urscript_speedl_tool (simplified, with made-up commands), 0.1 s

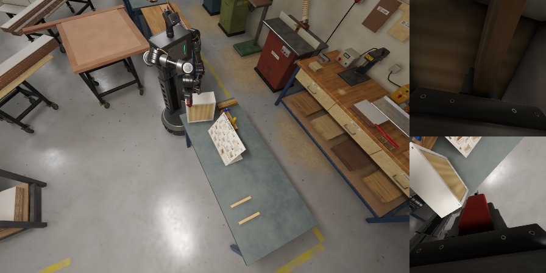R -83 1058 893, 0 100 1, -18 1 -98, 42. L 1 1362 1082, 15 2 -99, 0 -100 -2, 16. Base. Camera 1575, 3 88 48, 100 -4 0

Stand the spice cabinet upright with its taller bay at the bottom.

right: speedl(in_tool([0.000, 0.000, 0.000, 0.00, 0.00, 0.00]), a=5)
right: rq_move(180)
left: speedl(in_tool([-0.005, -0.024, 0.000, 0.00, 0.00, 0.00]), a=5)
left: rq_move(255)
set_base([0.000, 0.000, 0.00])
